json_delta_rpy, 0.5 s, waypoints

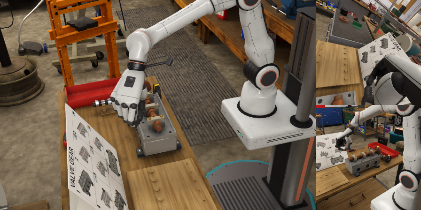R 616 136 179, -2 -1 -100, 59 81 -2, 0, tips 25 54 154, 26 79 157, 9 62 98, -14 58 87, -31 57 79. Base. Camera 758 1172 958, -17 -81 -56, -97 24 -5

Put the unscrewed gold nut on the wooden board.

{"arm": {"position": {"x": -47.9, "y": 81.8, "z": -58.0}, "rotation": {"roll": 0.6, "pitch": -1.5, "yaw": -20.0}, "thumb": {"thumb_x": 0.1, "thumb_y": 3.1, "thumb_z": -1.8}, "index": {"index_x": 0.0, "index_y": -2.1, "index_z": -1.0}, "middle": {"middle_x": -0.2, "middle_y": 0.4, "middle_z": -1.2}, "ring": {"ring_x": -0.2, "ring_y": 0.8, "ring_z": -1.3}, "little": {"little_x": 0.8, "little_y": 0.1, "little_z": -0.3}}, "base": {"forward": 0.1, "left": -0.2, "turn_left": 0.0}}
